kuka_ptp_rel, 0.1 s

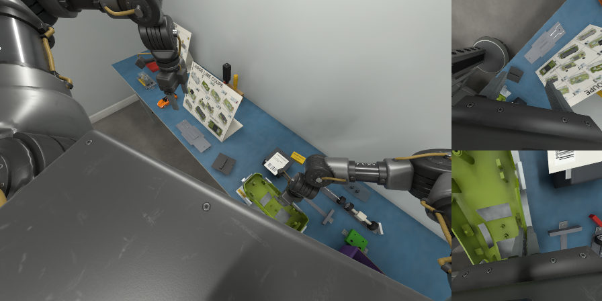R joints 74 16 -124 108 -55 -30 -73, 375 -138 898, 6 3 -100, 94 -33 5, 4. L joints 118 57 -112 123 -84 13 75, 431 381 1219, 0 0 -100, 98 20 0, 80. Torso joints 939. Base. Camera 109 30 1617, 44 22 -87, 45 -89 0

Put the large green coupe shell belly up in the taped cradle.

R: PTP_REL {A1 -0.02, A2 -0.05, A3 0.02, A4 -0.02, A5 -0.08, A6 0.00, A7 0.20}
R: GRIP(18.3)
